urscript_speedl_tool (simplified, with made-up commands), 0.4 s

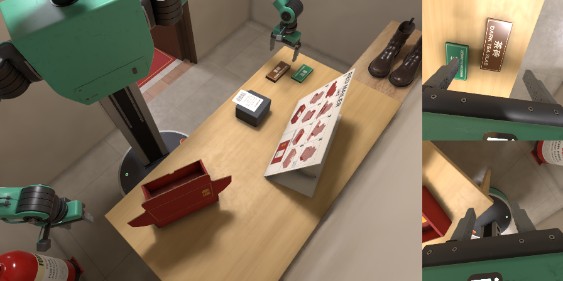R -480 820 201, 0 100 0, -97 0 -23, 60. L 263 870 962, 0 100 -1, -74 1 67, 110. Base. Camera 994, -7 86 51, 100 8 0

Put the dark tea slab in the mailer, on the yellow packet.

right: speedl(in_tool([0.000, 0.001, 0.000, 0.00, 0.00, 0.00]), a=5)
right: rq_move(116)
left: speedl(in_tool([0.012, 0.002, 0.155, 0.00, 0.00, 0.02]), a=5)
left: rq_move(58)
set_base([0.000, 0.000, 0.000])
